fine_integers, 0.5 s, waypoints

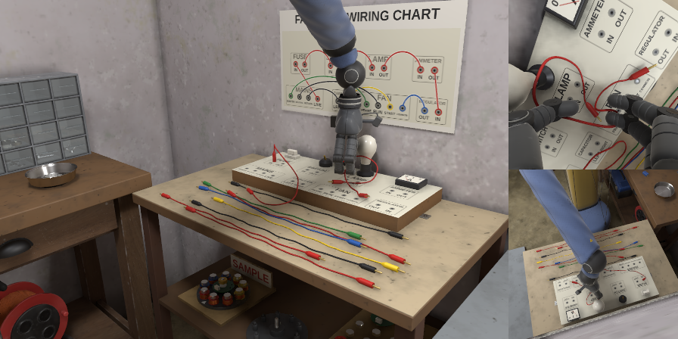R 990 -394 87, 0 0 -100, -96 -28 0, 42, tips 0 -34 159, 15 31 160, -15 31 160. Base. Camera -93 -909 496, 75 58 -32, 60 -80 -4
99013,-39396,8655,-25111,18869,-27,4181,0,-3364,15879,1517,3062,16006,-1517,3072,16021,0,0,0

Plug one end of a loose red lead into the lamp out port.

99044,-38691,7175,-28024,14109,-14,4834,0,-3642,15873,1517,3445,16002,-1517,3461,16018,-1,-3,-4
